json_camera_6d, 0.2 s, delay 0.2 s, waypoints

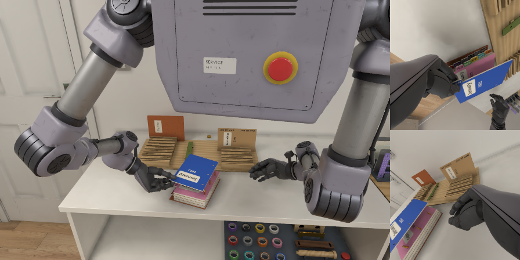R 221 166 992, -87 42 25, 12 -32 94, 4, tips 15 37 125, 21 57 125, 5 57 125, -12 57 122, -30 58 110. L -81 177 954, 100 8 2, 7 -82 -56, 0, tips 14 -42 124, 21 -54 125, 5 -54 125, -12 -43 56, -28 -40 50. Base. Camera 690, -2 -89 -46
{"right": {"position": [0.221, 0.166, 0.992], "rotation": [-0.475, -0.848, -0.235, 0.115, -0.325, 0.939], "gripper": 0.004, "thumb": [0.015, 0.037, 0.125], "index": [0.021, 0.057, 0.125], "middle": [0.005, 0.057, 0.125], "ring": [-0.012, 0.057, 0.122], "little": [-0.030, 0.058, 0.110]}, "left": {"position": [-0.081, 0.177, 0.954], "rotation": [0.030, -0.562, 0.826, 0.071, -0.823, -0.563], "gripper": 0.000, "thumb": [0.014, -0.042, 0.124], "index": [0.021, -0.054, 0.125], "middle": [0.005, -0.054, 0.125], "ring": [-0.012, -0.043, 0.056], "little": [-0.028, -0.040, 0.050]}, "base": [0.000, 0.000, 0.000]}

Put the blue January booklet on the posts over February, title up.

{"right": {"position": [0.221, 0.166, 0.993], "rotation": [-0.481, -0.845, -0.234, 0.120, -0.327, 0.937], "gripper": 0.004, "thumb": [0.015, 0.037, 0.125], "index": [0.021, 0.057, 0.125], "middle": [0.005, 0.056, 0.125], "ring": [-0.012, 0.058, 0.122], "little": [-0.031, 0.058, 0.110]}, "left": {"position": [-0.073, 0.190, 0.958], "rotation": [0.032, -0.542, 0.840, 0.084, -0.836, -0.543], "gripper": 0.000, "thumb": [0.021, -0.075, 0.106], "index": [0.019, -0.035, 0.116], "middle": [0.005, -0.038, 0.116], "ring": [-0.012, -0.043, 0.056], "little": [-0.027, -0.040, 0.051]}, "base": [0.001, 0.000, 0.001]}
